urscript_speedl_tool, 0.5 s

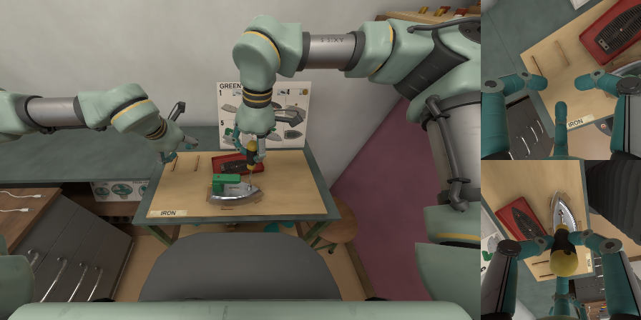R 35 317 315, 0 100 -1, -69 0 -73, 24, tips 0 -18 144, 20 8 145, -16 12 144. L -198 365 381, 2 88 48, 100 -3 1, 40, tips 0 28 132, 24 -14 133, -24 -14 133. Base. Camera 561, 0 75 67, 100 0 0

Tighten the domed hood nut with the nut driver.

speedl(in_tool([0.000, 0.001, 0.000, 0.00, 0.00, 0.47]), a=5) # right
rq_move(238) # right
set_thumb([0.000, 0.000, 0.000]) # right
set_index([-0.001, 0.002, 0.000]) # right
set_middle([0.000, 0.000, 0.000]) # right
speedl(in_tool([0.000, 0.000, 0.000, 0.00, 0.00, 0.00]), a=5) # left
rq_move(184) # left
set_thumb([0.000, 0.000, 0.000]) # left
set_index([0.000, 0.000, 0.000]) # left
set_middle([0.000, 0.000, 0.000]) # left
set_base([0.000, 0.000, 0.000])
